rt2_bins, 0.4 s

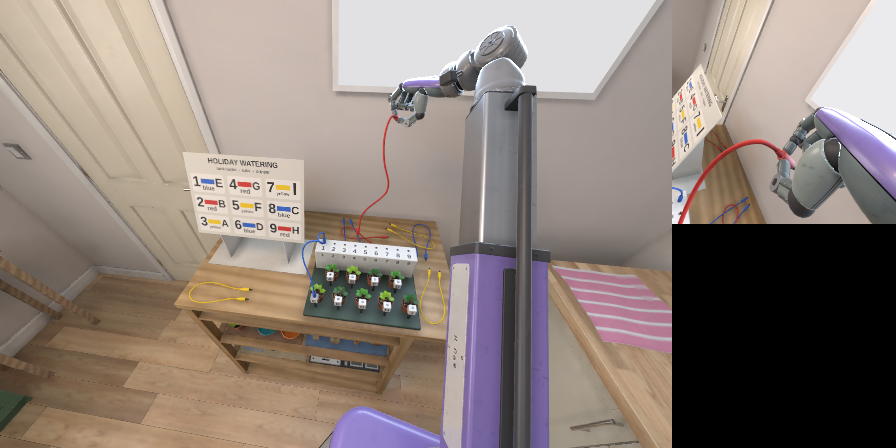R 667 245 1477, 3 36 -93, 59 74 30, 0, tips 17 37 103, 19 59 104, 7 32 69, -8 29 63, -17 31 56. Base. Head 18 43. Camera 38 200 1686, 70 23 -68, 31 -95 0

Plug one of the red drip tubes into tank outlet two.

0 128 128 128 128 128 128 254 128 128 128 128 128 128 128 128 128 128 128 128 128 128 128 48 105 128 128 128
